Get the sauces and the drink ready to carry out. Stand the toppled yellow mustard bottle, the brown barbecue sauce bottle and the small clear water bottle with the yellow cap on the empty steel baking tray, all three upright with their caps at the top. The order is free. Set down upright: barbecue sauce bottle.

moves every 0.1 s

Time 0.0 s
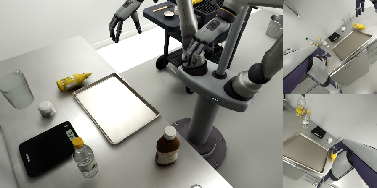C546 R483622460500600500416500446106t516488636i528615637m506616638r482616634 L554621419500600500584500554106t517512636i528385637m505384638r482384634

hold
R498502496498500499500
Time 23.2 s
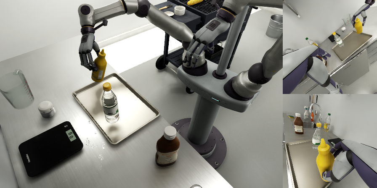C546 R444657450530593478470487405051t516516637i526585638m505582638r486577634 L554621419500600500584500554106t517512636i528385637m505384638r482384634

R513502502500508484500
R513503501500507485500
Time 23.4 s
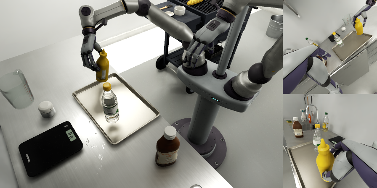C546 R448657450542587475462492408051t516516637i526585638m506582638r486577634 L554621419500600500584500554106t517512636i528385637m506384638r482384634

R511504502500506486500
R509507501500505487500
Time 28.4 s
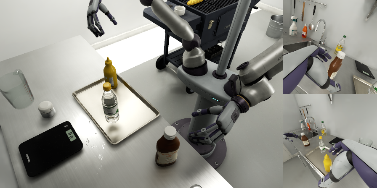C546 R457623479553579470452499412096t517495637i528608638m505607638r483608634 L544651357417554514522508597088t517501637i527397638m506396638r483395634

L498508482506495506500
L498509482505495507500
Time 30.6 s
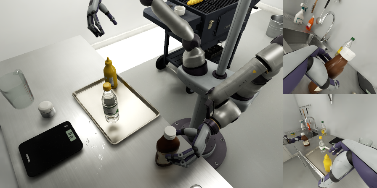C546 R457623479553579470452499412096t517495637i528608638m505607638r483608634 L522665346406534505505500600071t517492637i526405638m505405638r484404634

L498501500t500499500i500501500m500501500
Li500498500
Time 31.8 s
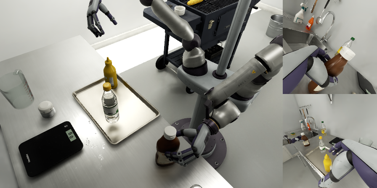C546 R457623479553579470452499412096t517495637i528608638m506607638r483608634 L522665346406534505505500600049t517483637i525416638m506418638r485416634

Lt499500500i500502500m500501500r500506500
Lt500488499i499507499m500502499r500505500
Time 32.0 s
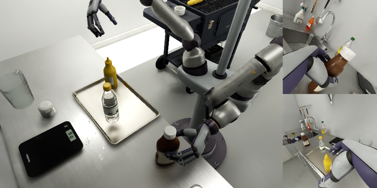C546 R457623479553579470452499412096t517495637i528608638m505607638r483608634 L522665345406534505505500600050t517484637i525417638m505419638r486421634

Lt501476495i499513497m500505498
Lt502469492i499517496m500508497
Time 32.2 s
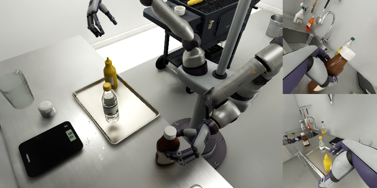C546 R457623479553579470452499412096t517495637i528608638m505607638r483608634 L522665346406534505505500600046t517481637i525417638m506419638r486422634

Lt502471493r500505499
Lt502471493i498520496m500511497
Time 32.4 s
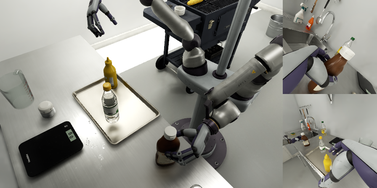C546 R457623479553579470452499412096t517495637i528608638m505607638r483608634 L522665346406534505505500600046t517480637i525417638m505419638r486421634

hold
hold
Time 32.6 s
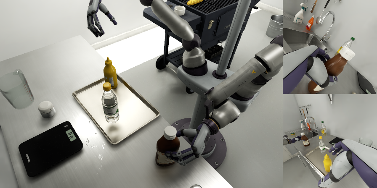C546 R457623479553579470452499412096t517495637i528608638m505607638r483608634 L522665346406534505505500600045t516480637i525418638m505419638r486422634

L500492501
L499483502
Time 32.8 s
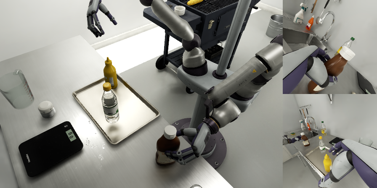C546 R457623479553579470452499412096t517495637i528608638m506607638r483608634 L522663346406534505505500600045t516481637i525418638m506419638r486422634

L496474507500502500500
L493472514500504500500
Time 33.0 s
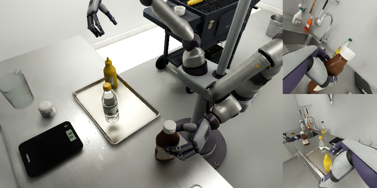C546 R457623479553579470452499412096t517495637i528608638m505607638r483608634 L521658348406534507507500600045t516481637i525418638m505419638r486422634

L489472523500506500500
L484475533500508500500
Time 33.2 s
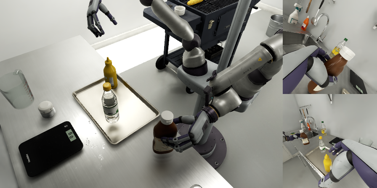C546 R457623479553579470452499412096t517495637i528608638m505607638r483608634 L519653352407534510510500599045t516481637i525418638m506419638r486422634

L481481540500510500500
L479488544500511500500
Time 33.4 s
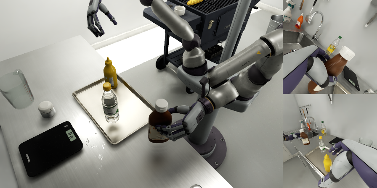C546 R457623479553579470452499412096t517495637i528608638m506607638r483608634 L514649364408535518519500598045t516481637i525418638m505419638r486422634

L477494546500511501500t504470493i499518496m500509498r500505499
L477497545500511501500
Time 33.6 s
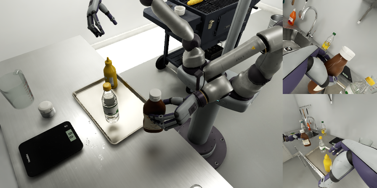C546 R457623479553579470452499412096t517495637i528608638m506607638r483608634 L509648374410534526527500596046t517481637i525418638m506419638r486422634

L477500546500511500500
L478502545500511500500
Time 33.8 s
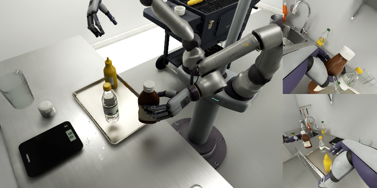C546 R457623479553579470452499412096t517495637i528608638m506607638r483608634 L505648382411534531533500594046t517481637i525418638m505419638r486423634

L480506541500510500500
L483509536500509500500
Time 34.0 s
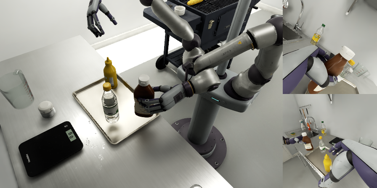C546 R457623479553579470452499412096t517495637i528608638m506607638r483608634 L500649393415534539542500591046t517481637i525418638m506419638r486423634

L486512529500507500500
L489516522500505500500
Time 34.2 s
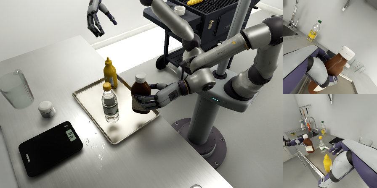C546 R457623479553579470452499412096t517495637i528608638m506607638r483608634 L497653400417535543546500589046t517481637i525418638m506419638r486423634

L493515514500503501500
L496514508500502500500
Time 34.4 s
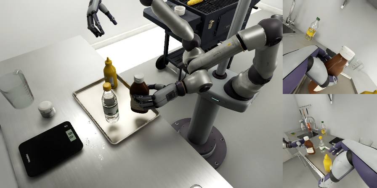C546 R457623479553579470452499412096t517495637i528608638m506607638r483608634 L496655402417534545547500588046t517481637i525418638m506419638r486423634

L499510503
L499506501
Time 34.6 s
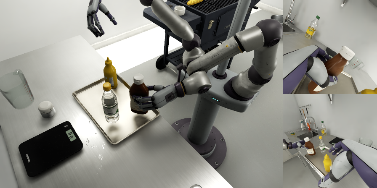C546 R457623479553579470452499412096t517495637i528608638m505607638r483608634 L496658403418535545548500588046t517481637i525418638m505419638r486423634

L500502500
hold
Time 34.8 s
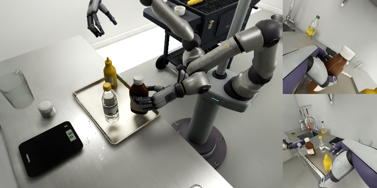C546 R457623479553579470452499412096t517495637i528608638m506607638r483608634 L496659403418535545548500588046t517481637i525418638m505419638r486423634

hold
L500505499
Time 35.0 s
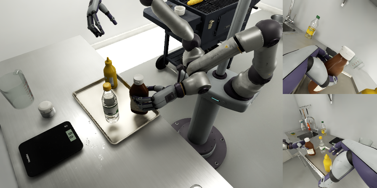C546 R457623479553579470452499412096t517495637i528608638m506607638r483608634 L496659403418534545548500588046t517481637i525418638m506419638r486423634

L501511499
L501513500501500501500
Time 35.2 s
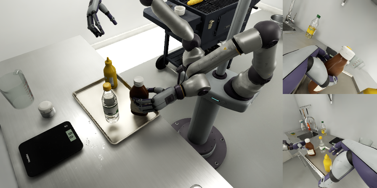C546 R457623479553579470452499412096t517495637i528608638m505607638r483608634 L496661403418535545548500588046t517481637i525418638m506419638r486423634

L501510500
L500507500
